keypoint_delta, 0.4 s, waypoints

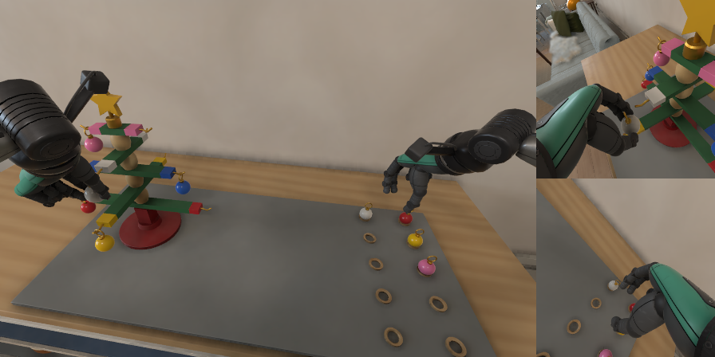R 289 341 409, -1 100 0, -14 0 99, 48, tips 15 15 124, 24 78 126, 6 78 125, -10 40 66, -22 39 59. L -308 289 345, 13 93 34, 97 -4 -24, 27, tips 16 -24 124, 24 -66 126, 6 -65 126, -10 -43 56, -22 -42 52. Base. Head -9 28. Camera 526, 1 59 81, 100 -2 0

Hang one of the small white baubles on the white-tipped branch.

R500500500502500496500500505t500500500i500500500r500500500l500500500 L489506507480501509508500497t501491498i499506498m501503499r500501500l500500500 B500500500
